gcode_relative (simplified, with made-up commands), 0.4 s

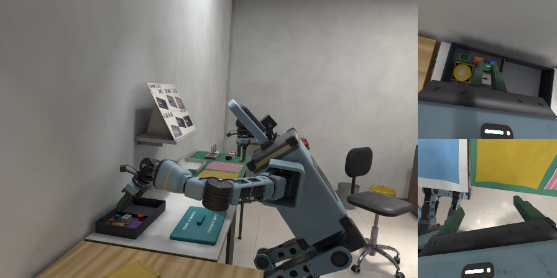R 343 -376 923, 0 1 -100, 38 -92 -1, 110. L 708 428 853, 60 2 -80, 5 -100 0, 18. Base. Camera 76 1581 1352, 23 -96 -16, -97 -25 6

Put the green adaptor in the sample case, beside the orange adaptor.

T2 G91 G1 X14.7 Y58.4 Z-1.5 A-0.1 B0.0 C-0.9 S0.2
